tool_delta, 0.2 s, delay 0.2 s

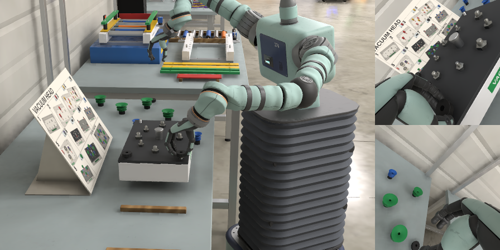R -118 532 2074, 0 100 0, -88 0 48, 38, tips 12 14 104, 20 64 106, 6 65 105. L -18 625 1371, 0 100 1, 96 0 -29, 22, tips 14 -22 104, 20 -58 106, 5 -56 105. Base. Camera 750, 0 37 93, 100 0 0

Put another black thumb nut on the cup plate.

R500501500500500500500t500500500i500500500m500500500 L501498500499500543499t500501500i500499500m500499500 B500500500
